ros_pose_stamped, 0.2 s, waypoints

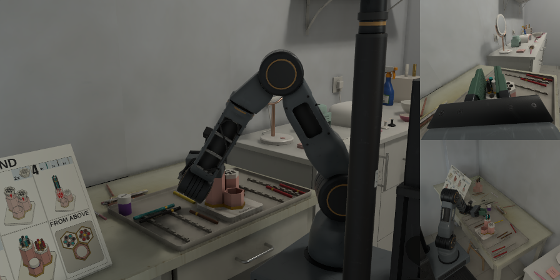R 432 31 189, 47 -87 18, -88 -48 -1, 20. Base. Camera -386 956 537, 65 -72 -25, -75 -66 -2
pose: {position: {x: 0.4323, y: 0.0313, z: 0.1886}, orientation: {x: 0.549, y: -0.331, z: 0.660, w: 0.391}}
gripper: {position: 0.0198}
base: {forward: 0.0000, left: 0.0000, turn_left: 0.000}

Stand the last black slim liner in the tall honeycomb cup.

pose: {position: {x: 0.4329, y: 0.0381, z: 0.1882}, orientation: {x: 0.580, y: -0.381, z: 0.620, w: 0.367}}
base: {forward: -0.0002, left: 0.0000, turn_left: 0.000}
